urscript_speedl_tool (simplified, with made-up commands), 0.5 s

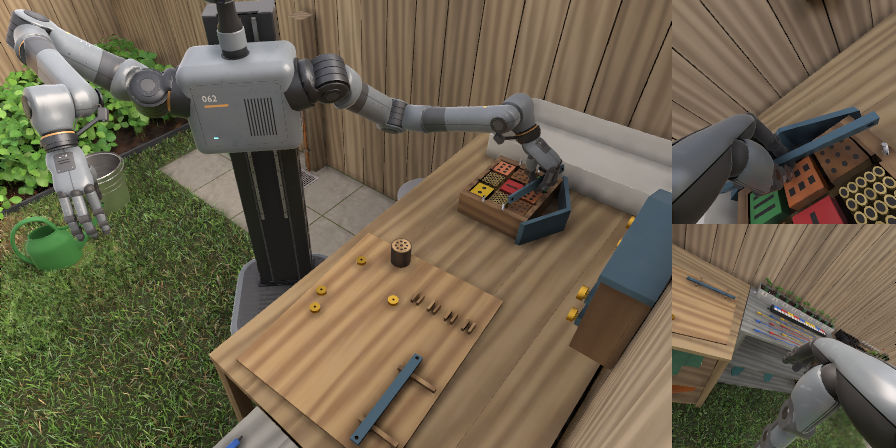R -517 623 728, 1 100 0, 37 -1 -93, 96, tips 17 -13 122, 29 106 123, 6 107 125, -18 107 121. L 503 847 1020, 1 100 -3, -75 3 66, 0, tips 16 -44 122, 24 -53 124, 6 -50 123, -14 -42 56. Base. Camera 946, -4 68 73, 100 5 0

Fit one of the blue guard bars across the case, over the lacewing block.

right: speedl(in_tool([0.000, 0.000, 0.000, 0.00, 0.00, 0.00]), a=5)
right: rq_move(0)
right: set_thumb([0.000, 0.000, 0.000])
right: set_index([0.000, 0.000, 0.000])
right: set_middle([0.000, 0.000, 0.000])
right: set_ring([0.000, 0.000, 0.000])
left: speedl(in_tool([0.004, -0.047, 0.000, -0.01, 0.01, -0.03]), a=5)
left: rq_move(255)
left: set_thumb([0.000, 0.000, 0.000])
left: set_index([0.000, 0.000, 0.000])
left: set_middle([0.000, 0.000, 0.000])
left: set_ring([0.000, 0.000, 0.000])
set_base([0.000, 0.000, 0.000])
